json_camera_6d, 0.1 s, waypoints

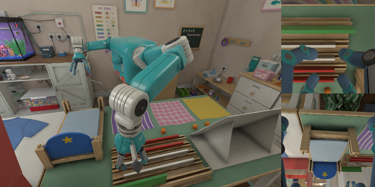R -418 -155 894, 15 99 -5, 86 -15 -49, 126, tips 0 -73 123, 72 0 123, 0 72 123, -72 0 123. L -32 203 396, -3 86 50, -52 42 -75, 42, tips 0 28 123, 28 0 123, 0 -28 124, -28 0 123. Base. Camera 546, 3 -87 -50
{"right": {"position": [-0.418, -0.155, 0.894], "rotation": [0.488, -0.033, 0.872, 0.860, -0.152, -0.487], "gripper": 0.126, "thumb": [0.000, -0.073, 0.123], "index": [0.072, 0.000, 0.123], "middle": [0.000, 0.072, 0.123], "ring": [-0.072, 0.000, 0.123]}, "left": {"position": [-0.032, 0.203, 0.396], "rotation": [0.856, 0.283, -0.434, -0.517, 0.415, -0.749], "gripper": 0.042, "thumb": [0.000, 0.028, 0.123], "index": [0.028, 0.000, 0.123], "middle": [0.000, -0.028, 0.124], "ring": [-0.028, 0.000, 0.123]}, "base": [0.000, 0.000, 0.000]}

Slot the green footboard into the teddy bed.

{"right": {"position": [-0.418, -0.156, 0.893], "rotation": [0.488, -0.033, 0.872, 0.860, -0.152, -0.487], "gripper": 0.126, "thumb": [0.000, -0.073, 0.123], "index": [0.072, 0.000, 0.123], "middle": [0.000, 0.072, 0.123], "ring": [-0.072, 0.000, 0.123]}, "left": {"position": [0.000, 0.239, 0.400], "rotation": [0.829, 0.313, -0.463, -0.559, 0.427, -0.711], "gripper": 0.043, "thumb": [0.000, 0.028, 0.123], "index": [0.028, 0.000, 0.123], "middle": [0.000, -0.028, 0.124], "ring": [-0.028, 0.000, 0.123]}, "base": [0.000, 0.000, -0.001]}
